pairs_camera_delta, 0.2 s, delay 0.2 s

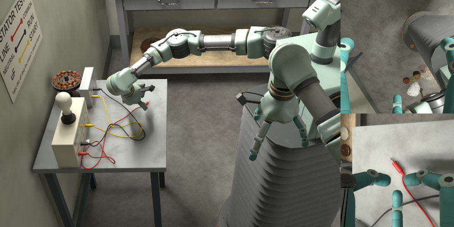R -126 -55 1669, 27 24 93, -36 92 -13, 24, tips 0 -20 133, 18 10 133, -17 10 133. L 259 61 995, 2 73 69, -29 -65 70, 142, tips 0 82 147, 71 -41 147, -71 -41 147. Base. Camera 1160, -2 -73 -69

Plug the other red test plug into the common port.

R: position x=+9 y=+7 z=+33 rotation rx=-0.1 ry=+5.5 rz=+5.1 thumb thumb_x=+0 thumb_y=+0 thumb_z=+0 index index_x=+0 index_y=+0 index_z=-1 middle middle_x=+0 middle_y=+0 middle_z=-1 | L: position x=+0 y=+0 z=+0 rotation rx=+0.1 ry=+0.0 rz=+0.0 | base forward=+0 left=+0 turn_left=+0.0
